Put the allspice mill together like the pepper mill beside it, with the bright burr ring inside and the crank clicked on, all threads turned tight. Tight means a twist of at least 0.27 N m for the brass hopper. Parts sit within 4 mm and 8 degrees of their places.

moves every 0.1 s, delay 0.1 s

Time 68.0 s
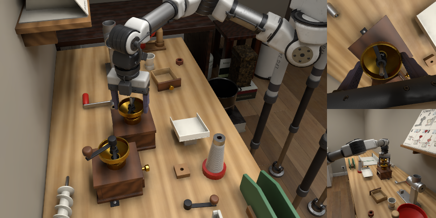C541 R476648419502600500598498480081e533587489

R500499500
hold
R500498500
R500489500
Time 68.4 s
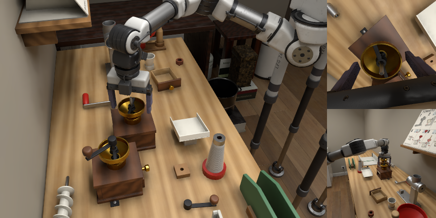C541 R476648419502600500598498480100e533587489

R501478499
R502472498501497500500
R503474495501492501493
R507488490503482502500e498502495
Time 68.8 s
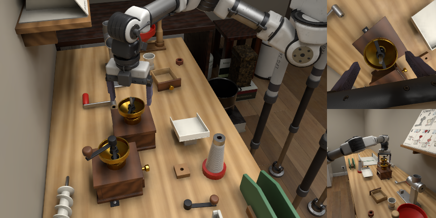C541 R477638419502600501599499483100e534583488

R510502485505473503488e494512495
R512509481505469503500e494510494
R512508481505468504491
R512507481505468504500
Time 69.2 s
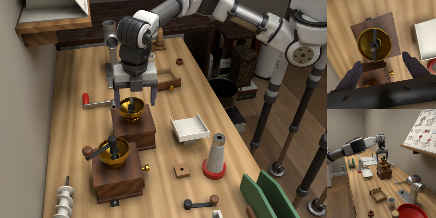C541 R481639412496600506597503523083e532586486

R512508481505468504494
R511509481505468503500
R511508481505468503495
R512508480505468504500
